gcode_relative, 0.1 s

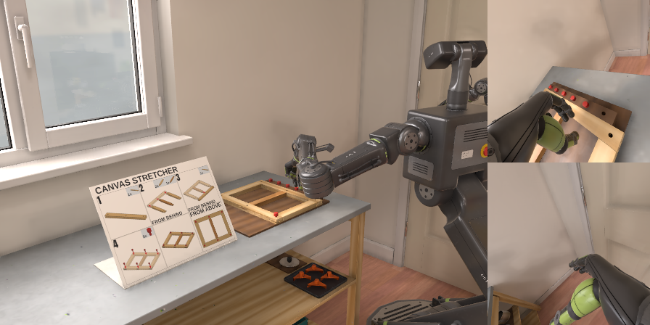R 418 -353 289, 35 71 -61, 80 -57 -21, 96, tips 15 -12 123, 21 106 124, 4 106 125, -13 107 122, -28 104 102. L 410 355 78, -1 0 -100, -97 23 1, 26, tips 15 -27 124, 24 -67 125, 6 -67 125, -10 -40 66, -21 -39 59. Base. Camera -1043 1278 712, 86 -41 -30, -43 -90 -2

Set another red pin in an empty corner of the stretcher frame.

T2 G91 G1 X8.1 Y-12.7 Z-2.3 A0.0 B0.0 C0.0 S25.9
